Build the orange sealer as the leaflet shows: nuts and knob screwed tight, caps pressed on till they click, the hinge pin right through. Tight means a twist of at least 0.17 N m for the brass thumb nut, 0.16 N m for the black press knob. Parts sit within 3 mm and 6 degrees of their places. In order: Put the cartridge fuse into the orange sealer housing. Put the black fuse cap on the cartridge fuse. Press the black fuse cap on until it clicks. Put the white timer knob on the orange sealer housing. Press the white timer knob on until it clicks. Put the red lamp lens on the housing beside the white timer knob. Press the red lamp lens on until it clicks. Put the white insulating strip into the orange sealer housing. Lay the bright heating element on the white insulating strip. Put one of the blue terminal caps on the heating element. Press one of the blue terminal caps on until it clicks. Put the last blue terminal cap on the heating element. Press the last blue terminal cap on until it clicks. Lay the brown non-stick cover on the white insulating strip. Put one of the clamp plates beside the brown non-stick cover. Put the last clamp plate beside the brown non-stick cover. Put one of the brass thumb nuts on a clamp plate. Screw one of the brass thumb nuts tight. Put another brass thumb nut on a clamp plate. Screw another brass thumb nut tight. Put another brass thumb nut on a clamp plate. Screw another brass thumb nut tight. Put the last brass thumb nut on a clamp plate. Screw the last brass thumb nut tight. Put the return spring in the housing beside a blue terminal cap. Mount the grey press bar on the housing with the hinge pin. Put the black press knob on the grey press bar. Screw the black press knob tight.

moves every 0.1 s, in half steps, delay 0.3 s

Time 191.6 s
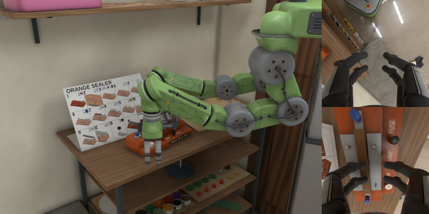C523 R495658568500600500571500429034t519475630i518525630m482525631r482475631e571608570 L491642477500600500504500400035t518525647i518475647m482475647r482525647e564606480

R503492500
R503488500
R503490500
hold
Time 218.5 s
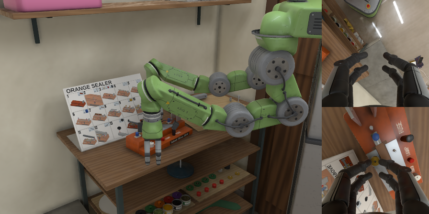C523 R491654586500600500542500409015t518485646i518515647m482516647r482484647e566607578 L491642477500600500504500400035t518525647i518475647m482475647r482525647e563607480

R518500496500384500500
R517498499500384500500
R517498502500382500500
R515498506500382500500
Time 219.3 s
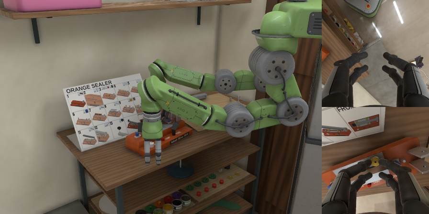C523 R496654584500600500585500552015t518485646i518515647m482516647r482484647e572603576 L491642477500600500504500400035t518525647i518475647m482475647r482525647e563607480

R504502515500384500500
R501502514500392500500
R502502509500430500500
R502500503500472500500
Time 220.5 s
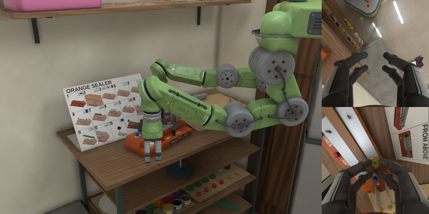C523 R498655588500600500471500596013t518486646i518514647m482514646r482486646e574598578 L491642477500600500504500400035t518525647i518475647m482475647r482525647e563607480

R498506484499624498500i500488496m500492497r500508497
R494506487499624498500i500489496
R493506488499624498500i500488496
R490506490500624500500i500489496m500497499r500503499
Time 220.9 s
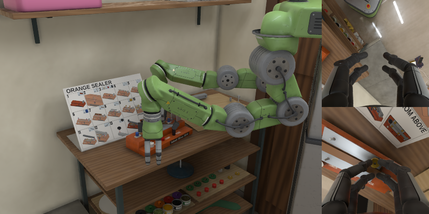C523 R497655587499600501532500595009t518488645i518513646m482507644r482493644e574600577 L491642477500600500504500400035t518525647i518475647m482475647r482525647e563607480

R488506492498626501500t500503499i500490496m500498499r500502499
R486506496498624501500t500502500i500491497m500499500r500501500
R486506498497624500500t500501500i500492497m500501500r500499500
R487506503497624500500i500493498
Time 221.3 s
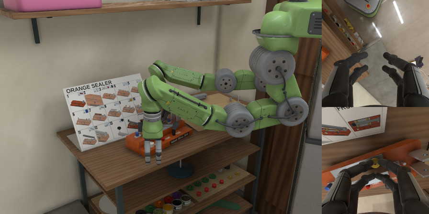C523 R495655585500600501594500535009t518489645i518514646m482506644r482493644e571603577 L491641477500600500504500400035t518525647i518475647m482475647r482525647e563607480

R488506504498624501500t500499501i500494499m500502501r500498501
R489506509500624500500t500498501i500495499m500502501r500497501
R490506510500624500500m500502501
R494508512498624501500i500496499m500502501r500498501
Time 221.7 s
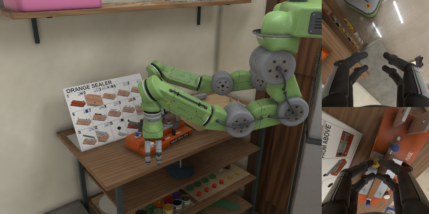C523 R493655585500600500586500450009t518490645i518514646m482508644r482492644e568606577 L492641477500600500504500400035t518525647i518475647m482475647r482525647e563607480

R497508515500624503500t500498501i500497499m500503501r500498501
R501508517498624501500t500500501i500496499m500501500r500501500
R505508516500626500500t500501500i500494498m500498499r500502499
R510508515500626500500t500502499i500493498m500496498r500504498
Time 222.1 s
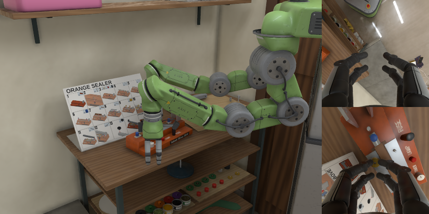C523 R491655587501600500516500401009t519488645i518513646m482509645r482490645e565608578 L492641477500600500504500400035t518525647i518475647m482475647r482525647e563607480

R513508513501624502500i500494498m500497499r500503499
R516508510501624502500
R519508508500624500500t500506499i500491497m500496499r500504499
R519508505500626500500t500507498i500489496m500494497r500506497
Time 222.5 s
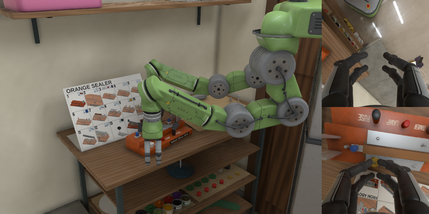C523 R491655589501600500434500425009t519487645i518512645m482509645r482491645e565611579 L491642477500600500504500400035t518525647i518475647m482475647r482525647e563607479

R520508499500626500500
R519508495500624500500t500505498i500491497m500497499r500502499
R518508494502616499500t500503499i500494498m500500501r500499500
R512508493502576499500t500502500i500495499m500502501r500498501
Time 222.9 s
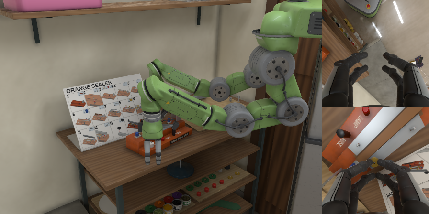C523 R494655591500600500400500504008t519487645i518512646m482507644r482493644e567615580 L491642477500600500504500400035t518525647i518475647m482475647r482525647e563607480

R508508497i500496499r500498501
Rt500501500i500497499m500502501r500498501
Ri500498499m500503501r500497501
R503508500500494497500t500499500
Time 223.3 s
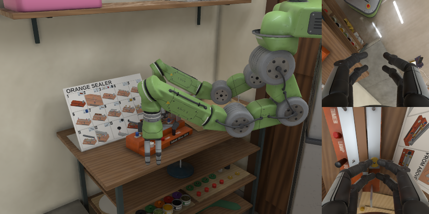C523 R496655590499600500430499571008t518487645i518512646m482507644r482492644e569618579 L491642477500600500504500400035t518525647i518475647m482475647r482525647e563607480

R500500503500454497500i500499500m500503501r500497501
R495492507500410500500t500498501i500502500m500504501r500496501
R491490505500388500500t500497501i500503501m500505501r500495501
R490492503500384500500i500503501r500496501
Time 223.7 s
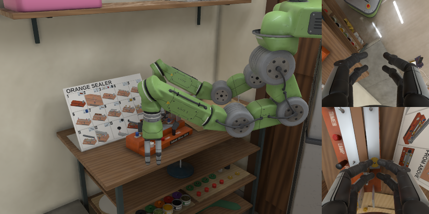C523 R496655590499600500431500572009t518488645i518512646m482510645r482490645e569618579 L491642477500600500504500400035t518525647i518475647m482475647r482525647e563607480

R490494500500384500500
R489498499500384500500i500501500
R489498496500384500500
R491498492501382502500
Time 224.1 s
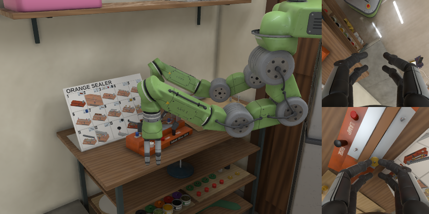C523 R494654591500600500400500509013t518485646i518515646m482514646r482485646e567615580 L491642477500600500504500400035t518525647i518475647m482475647r482525647e563607479

R494498489501384502500
R496500488500384500500
R498498488500384500500
R500498487500384500500
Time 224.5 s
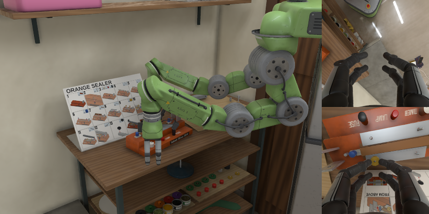C523 R492654590500600500427500431015t518485646i518515646m482515646r482485646e566611579 L491642477500600500504500400035t518525647i518475647m482475647r482525647e563607479

R504498486500384500500
R506498485500384500500
R508498488500384500500
R513500490500384500500
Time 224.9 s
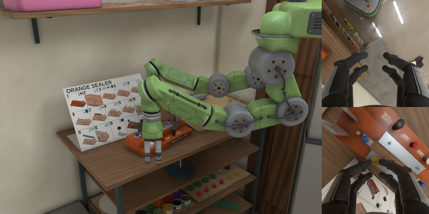C523 R491654587500600500502500400015t518485646i518515646m482515646r482485646e565608578 L491642477500600500504500400035t518525647i518475647m482475647r482525647e563607480

R515500493500384500500
R516500495500384500500
R516498498500384500500
R517498499500384500500
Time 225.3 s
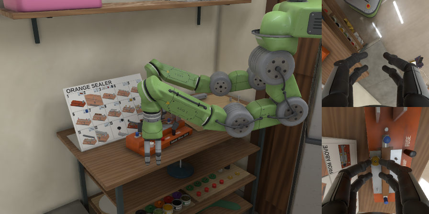C523 R492654585500600500576500434015t518485646i518515646m482515646r482485646e567606577 L491642477500600500504500400035t518525647i518475647m482475647r482525647e563607479

R517498502500384500500
R515498506500382500500
R513498510499384498500
R512500511499384498500
